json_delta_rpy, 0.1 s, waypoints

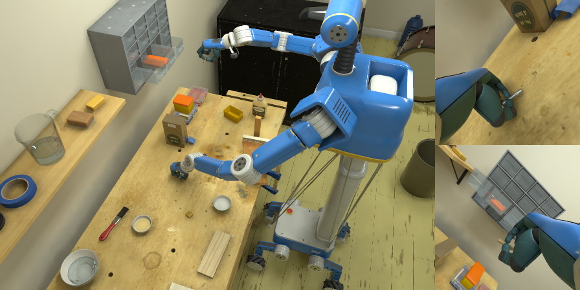R 653 -100 466, 41 5 -91, 91 10 41, 0, tips 18 35 106, 19 52 108, 7 44 65. L 672 256 -1, 1 6 -100, -99 14 0, 0, tips 17 -33 107, 19 -52 108, 6 -44 67. Base. Camera 101 1183 1436, 24 -62 -75, -94 -34 -2

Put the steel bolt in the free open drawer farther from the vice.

{"right": {"position": {"x": 0.8, "y": 0.0, "z": -0.4}, "rotation": {"roll": -0.2, "pitch": 0.0, "yaw": 0.1}, "thumb": {"thumb_x": 0.0, "thumb_y": 3.1, "thumb_z": -1.2}, "index": {"index_x": 0.9, "index_y": -4.7, "index_z": -2.9}, "middle": {"middle_x": 0.0, "middle_y": 0.1, "middle_z": 0.1}}, "left": {"position": {"x": 0.4, "y": -0.6, "z": 40.3}, "rotation": {"roll": 0.5, "pitch": 0.1, "yaw": -0.7}, "thumb": {"thumb_x": 0.1, "thumb_y": -2.4, "thumb_z": -2.0}, "index": {"index_x": 1.1, "index_y": 6.3, "index_z": -3.6}, "middle": {"middle_x": 0.0, "middle_y": 0.0, "middle_z": -1.7}}, "base": {"forward": 0.1, "left": 0.0, "turn_left": 0.0}}
